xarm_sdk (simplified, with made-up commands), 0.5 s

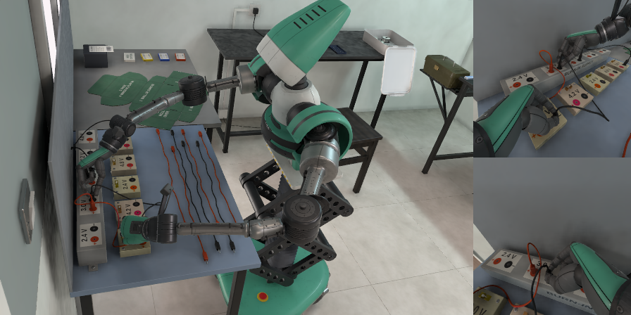R 715 102 87, -1 62 -79, 100 1 0, 0, tips 15 37 124, 16 57 125, 7 45 63, -10 43 56, -22 41 51. L 589 235 52, -23 -58 -78, -94 34 3, 0, tips 14 -37 125, 16 -57 126, 7 -45 62, -10 -43 57, -22 -41 51. Base. Camera 676 1140 972, -29 -76 -58, -95 28 12
right.set_servo_cartesian([715.3, 102.2, 87.4, -179.7, -38.0, 90.1])
right.set_gripper_position(0)
right.move_thumb(15.3, 36.9, 123.7)
right.move_index(16.0, 57.0, 124.9)
right.move_middle(6.7, 45.0, 62.6)
right.move_ring(-10.3, 43.2, 56.2)
right.move_little(-21.6, 41.4, 51.3)
left.set_servo_cartesian([588.7, 234.7, 52.5, 177.8, -38.6, -108.3])
left.set_gripper_position(0)
left.move_thumb(13.9, -36.7, 124.5)
left.move_index(16.1, -56.6, 125.8)
left.move_middle(7.0, -45.4, 62.4)
left.move_ring(-9.8, -42.5, 56.5)
left.move_little(-22.2, -41.3, 51.3)
base.move(0.0, 0.0, 0.0)

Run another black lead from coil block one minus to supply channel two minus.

right.set_servo_cartesian([715.6, 102.3, 87.8, -179.6, -37.8, 90.0])
right.move_thumb(20.1, 70.8, 105.9)
right.move_index(23.3, 24.0, 106.0)
right.move_middle(6.6, 44.9, 63.2)
right.move_ring(-10.3, 42.6, 56.5)
right.move_little(-21.8, 41.3, 51.8)
left.set_servo_cartesian([588.7, 234.4, 54.1, 177.6, -38.6, -108.2])
left.move_thumb(19.9, -74.8, 104.5)
left.move_index(24.0, -19.7, 103.9)
left.move_middle(6.9, -44.8, 63.5)
left.move_ring(-9.9, -42.6, 56.3)
left.move_little(-21.9, -41.3, 51.2)
